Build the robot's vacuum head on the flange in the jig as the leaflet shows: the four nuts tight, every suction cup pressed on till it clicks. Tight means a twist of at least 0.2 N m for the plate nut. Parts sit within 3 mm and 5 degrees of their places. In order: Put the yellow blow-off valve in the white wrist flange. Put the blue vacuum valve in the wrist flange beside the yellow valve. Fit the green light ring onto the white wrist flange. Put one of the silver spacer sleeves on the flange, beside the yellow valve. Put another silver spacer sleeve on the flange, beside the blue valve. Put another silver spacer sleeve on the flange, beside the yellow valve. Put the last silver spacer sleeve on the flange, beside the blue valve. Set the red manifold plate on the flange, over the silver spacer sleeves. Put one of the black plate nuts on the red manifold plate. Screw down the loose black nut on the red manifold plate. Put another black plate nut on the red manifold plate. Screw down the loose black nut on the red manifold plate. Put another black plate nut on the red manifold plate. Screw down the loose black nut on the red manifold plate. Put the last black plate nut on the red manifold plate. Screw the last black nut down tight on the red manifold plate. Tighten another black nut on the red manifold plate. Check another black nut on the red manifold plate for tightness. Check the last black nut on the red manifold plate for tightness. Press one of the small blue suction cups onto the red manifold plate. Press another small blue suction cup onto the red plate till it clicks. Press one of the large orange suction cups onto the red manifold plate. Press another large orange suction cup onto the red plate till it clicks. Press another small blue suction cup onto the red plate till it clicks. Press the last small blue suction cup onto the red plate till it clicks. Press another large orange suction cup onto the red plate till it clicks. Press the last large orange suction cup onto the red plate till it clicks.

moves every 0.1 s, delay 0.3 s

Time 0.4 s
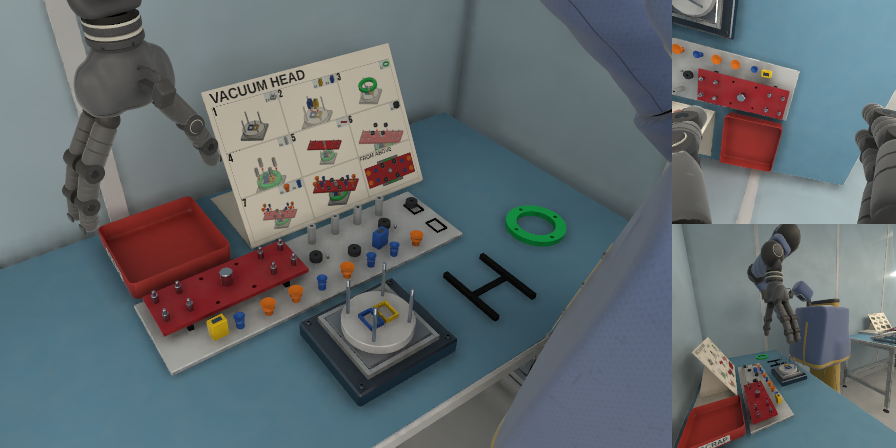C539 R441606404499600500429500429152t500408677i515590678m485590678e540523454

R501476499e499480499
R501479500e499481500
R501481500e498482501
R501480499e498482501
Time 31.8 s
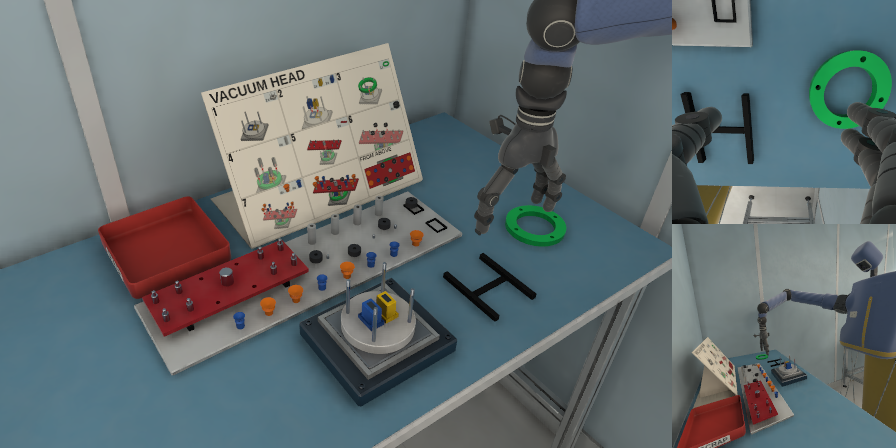C539 R583668469500600499585501552128t500424676i515575678m485574678e672543423

R515514512
R506506505
R501500500
hold
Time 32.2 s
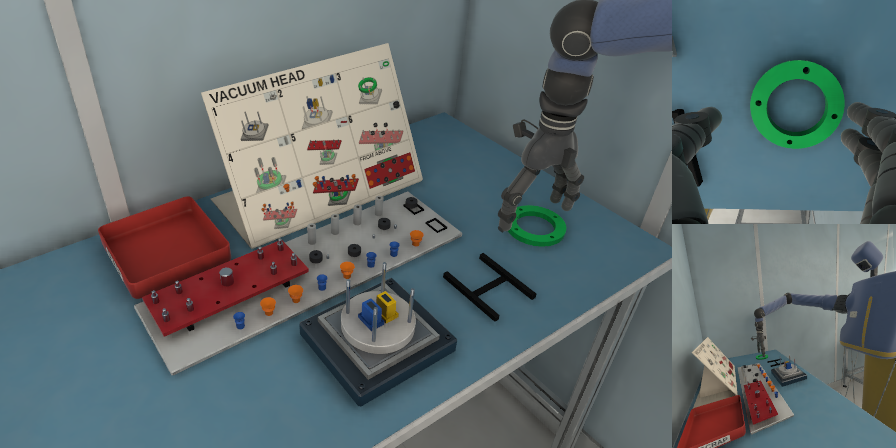C539 R597678482500600499586501551128t500424676i515575678m485574678e678552422

hold
R501503499
R502507499
R501509498
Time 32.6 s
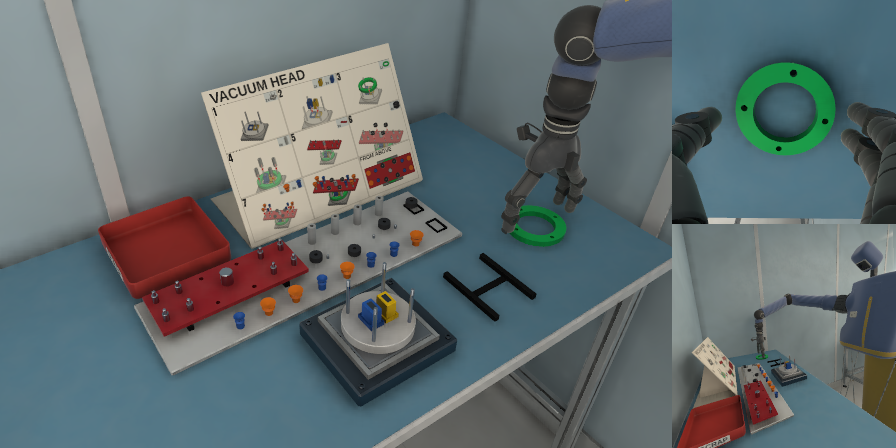C539 R598680483500600500586500551128t500424676i515575678m485574678e679553422

R500509498t500506500i500497500m500496500
R499506499t500507500i500489500m500489500
R499502499
R499500498500500500500i500496500m500495500
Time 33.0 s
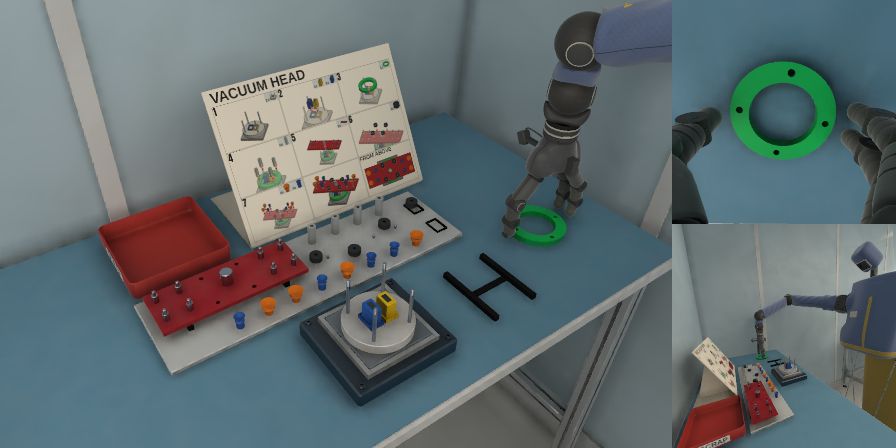C539 R599683483500600500586500551128t500424676i515575678m485574678e679554422

R500500498i500495500m500496500
Rt500501500m500497500
Rt500503500
Rt500502500
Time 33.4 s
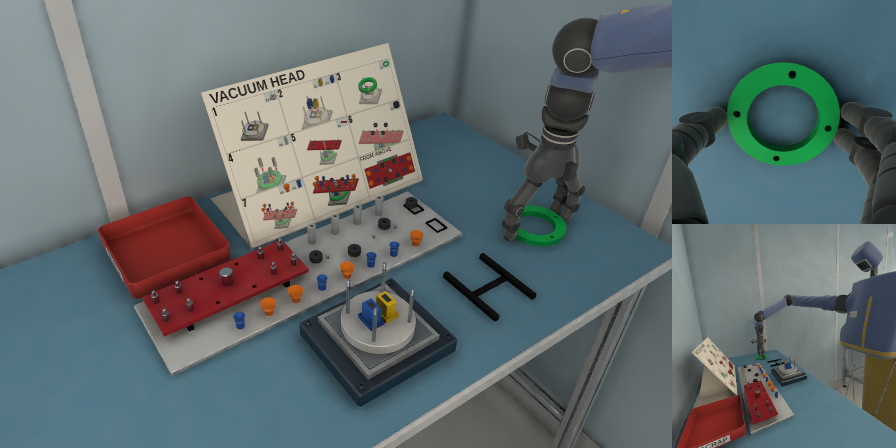C539 R599685483500600501586499551114t500430676i515568678m485566678e678555422

Rt500503501m500497501
Rt500507501i500493501m500493501
Rt500512501i500490501m500489501
Ri500490501
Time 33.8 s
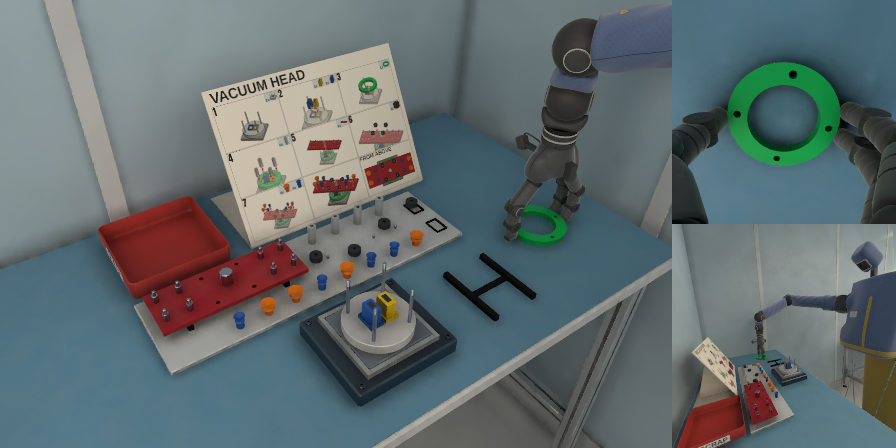C539 R599685483501600501586499551111t500432677i515566678m485566678e678555423

Rt500512500i500489500m500488500
R500498498m500487500
R499490498
R497481497i500490501m500489501
R489475489500503500500t500510501i500492501m500492501
R479475480500505500500t500508501i500494501m500493501
R468475471499506500500t500507500i500495500m500494500e488490504
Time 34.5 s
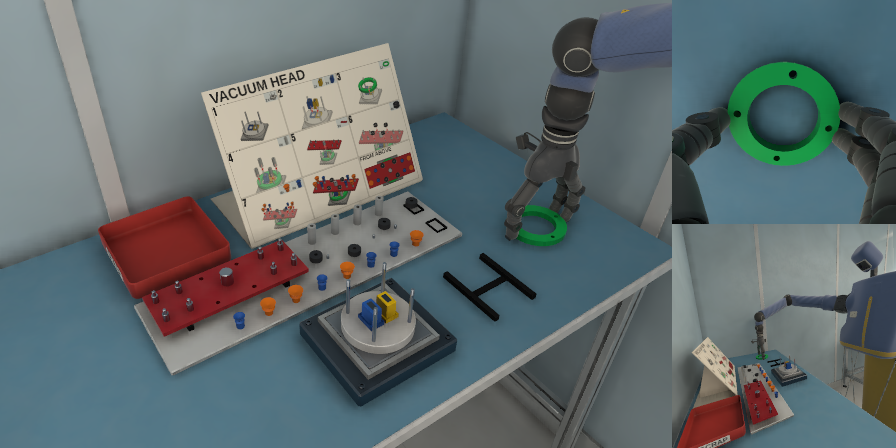C539 R599684483500600501586499551108t500433677i515564678m485563678e678555422

R460474465499508500500e485487505
R457474461500509499500e482486506
R456475460500509499500t500506501m500495501e480488507
R456475461499509500500i500496501e477489508
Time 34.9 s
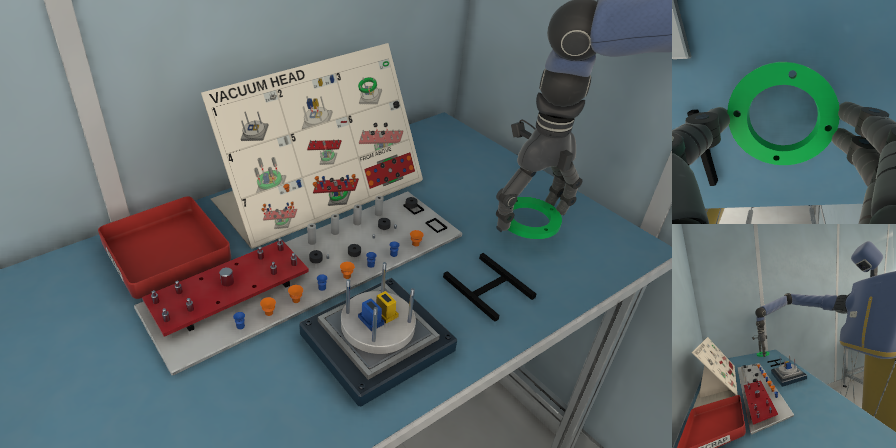C539 R591674476500600501589500546108t500433677i515564678m485563678e677551422

R456477460499509500500t500505501i500497501m500496501e475488508
R455478460499509500500t500506501m500496500e472489509
R455479460499509500500t500509500i500494500m500493500e469489509
R455480460499509500500t500512500i500491500m500491500e465482507
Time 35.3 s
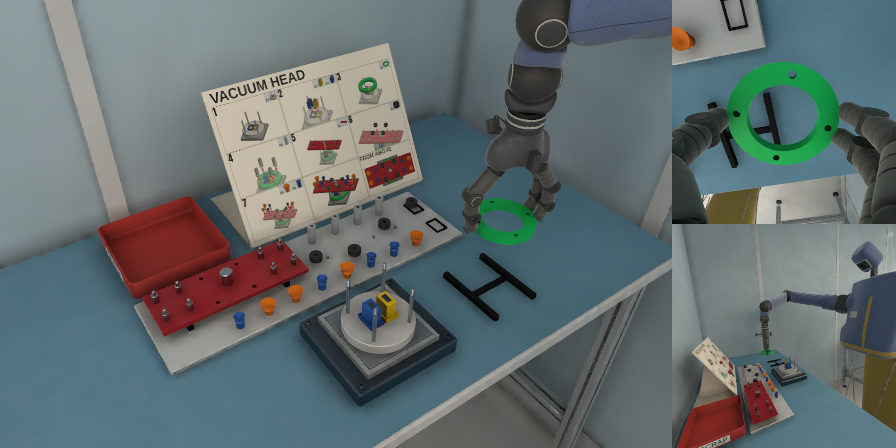C539 R572664459500600501594499533109t500432677i515564678m485563678e669544424

R455481459499509500500t500513500m500490500e460474504
R455482459499509500500t500511500m500491500e459476503
R455483459499510500500t500510500i500493500m500492500e459484504
R454485460500510501500t500509500m500493500e459491505
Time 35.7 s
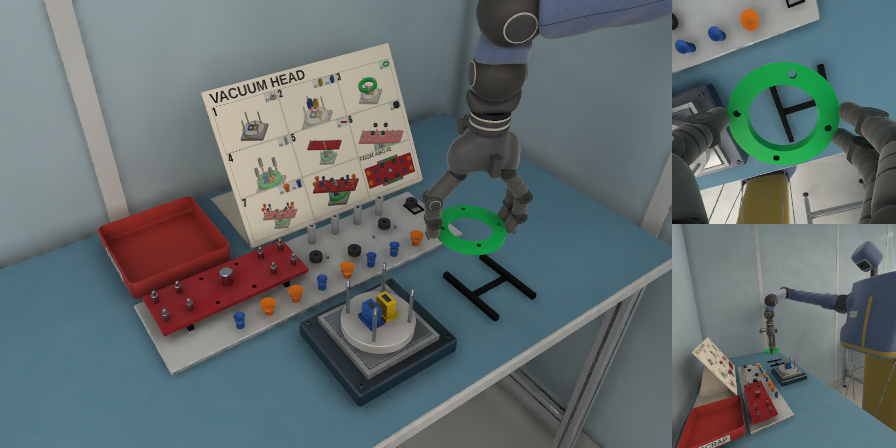C539 R553655442500600501598499519108t500433677i515564678m485563678e654537428

R454487460500509501500t500508501i500495500m500494500e457492504
R456493461499509500500t500507501m500495500e455495504
R460499464499508500500t500506501i500496500m500496500e457500504
R472506474500506501500t500505500i500497500
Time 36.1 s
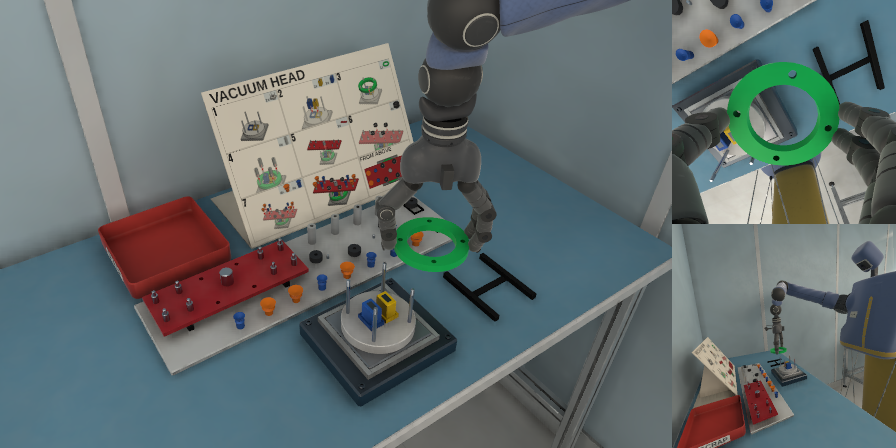C539 R534648425500600501600499505108t500433676i515564678m485563678e635528429

R485510485500503501500
R495507494t500505501
R498503497t500505501
R499500498m500497501
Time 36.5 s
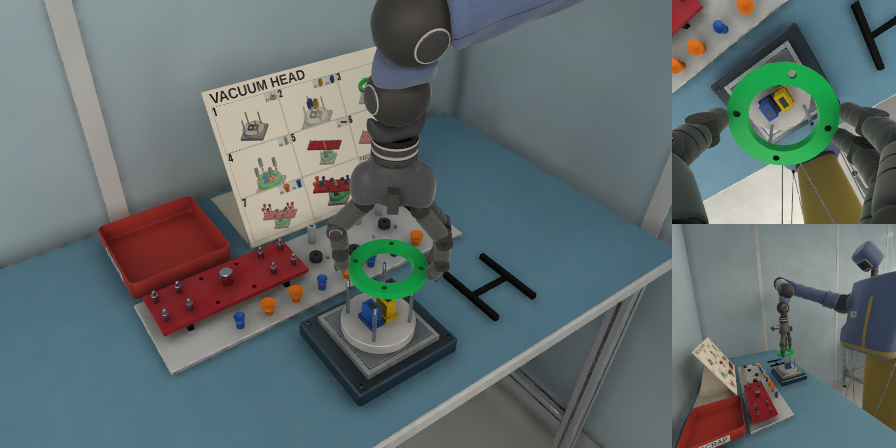C539 R517648410501600501600499493109t500433676i515564678m485563678e617526430

Rt500506501
Rt500507500m500495500
Rt500509501i500494501m500493500
Rt500510500i500492501m500492500
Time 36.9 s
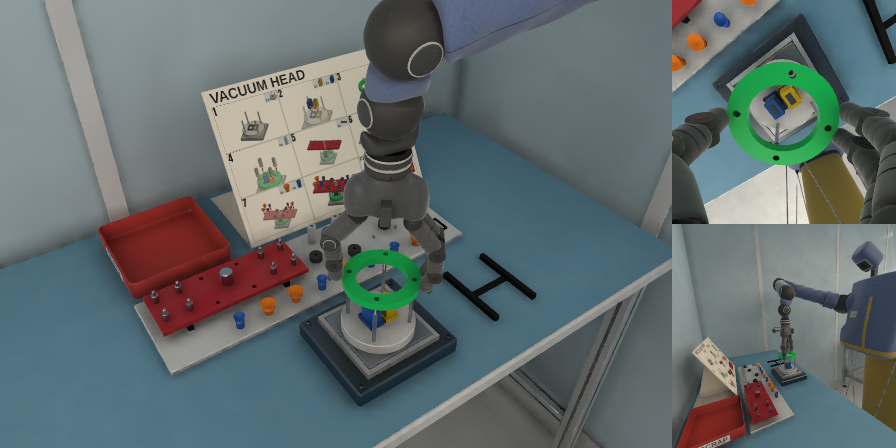C539 R516651409500600500600500492109t500432677i515564678m485563678e615528431

R499500499499500500500i500493501
R499502499498500501500t500509500m500493500
R499504499498500501500
R500504499t500508501
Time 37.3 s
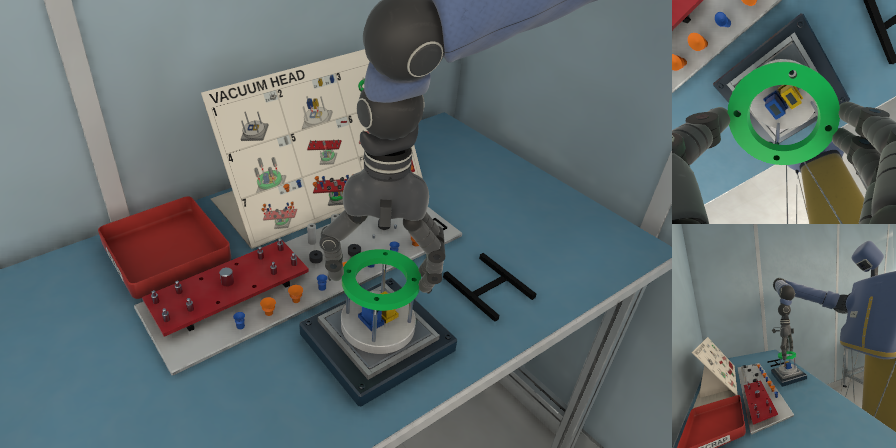C539 R516651409500600500600500492108t500433677i515564678m485563678e615528431

R499503498t500507501i500494501m500494501
R499503498
Ri500495500m500495500
Rt500509500i500494500m500494500
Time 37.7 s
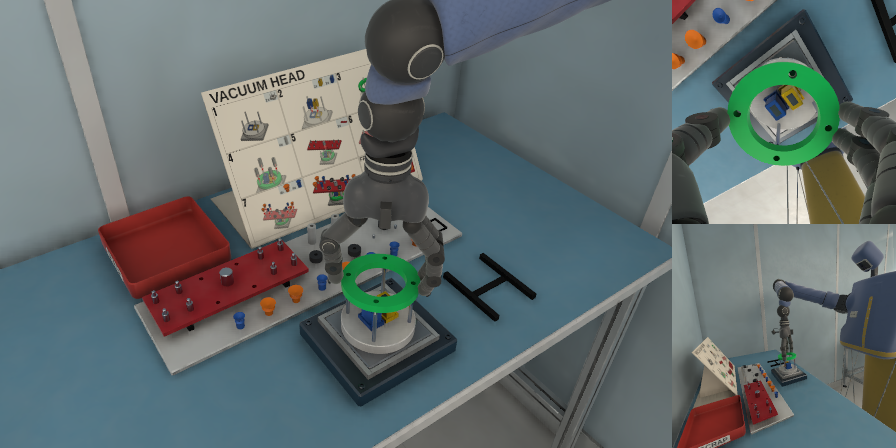C539 R516653409499600498600501492108t500433677i515564678m485563678e616530432

Rt500510500i500493500m500493500
hold
R500500499t500508500i500494500
R500505499t500507501m500494500
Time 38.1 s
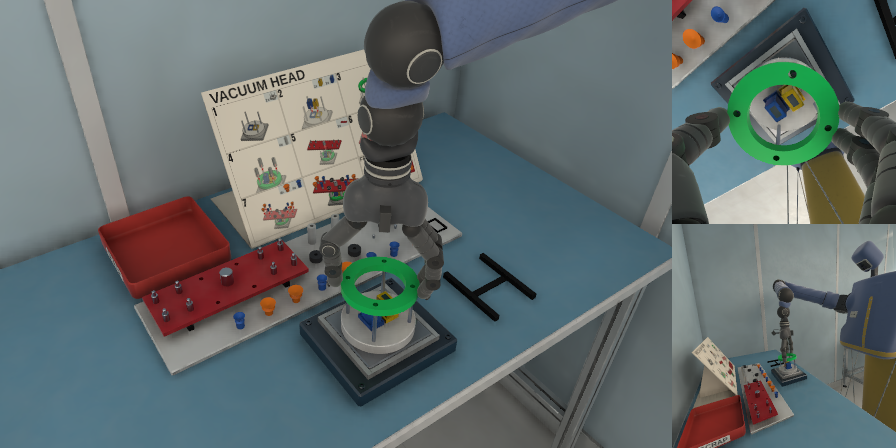C539 R516654409499600498600501492108t500433677i515564678m485563678e616531432

R500512498i500495500
R499519498t500506501i500496500m500495500
R499522499i500497500m500496500e496514505
R500522499e496514504
R500520498t500505500m500496500e497515504
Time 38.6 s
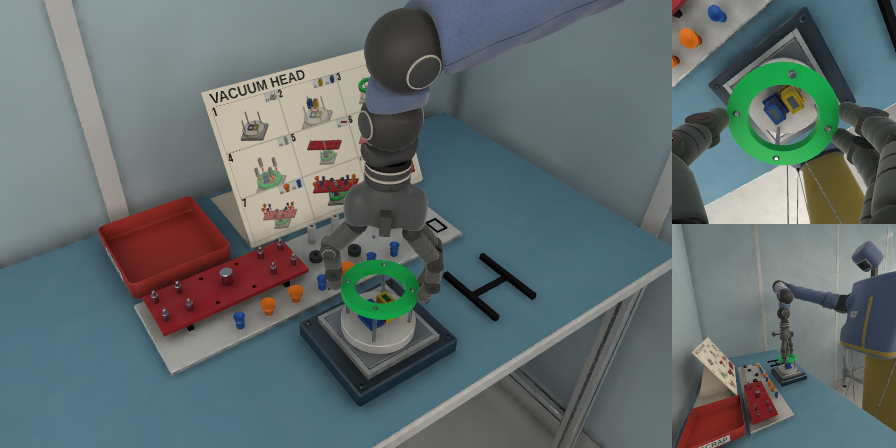C539 R516657409499600498600501492108t500432677i515564678m485563678e615533433

R500515498e500513504
R500510499e500509503
hold
hold
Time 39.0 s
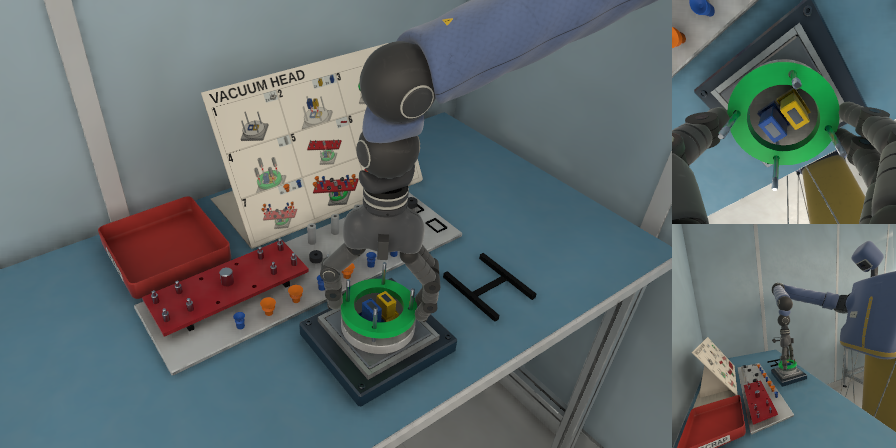C539 R516667409499600498600500492109t500433677i515564678m485563678e613539434

R499498498
Rm500497501
Rt500505501i500497501
Rt500501502i500502502m500501502
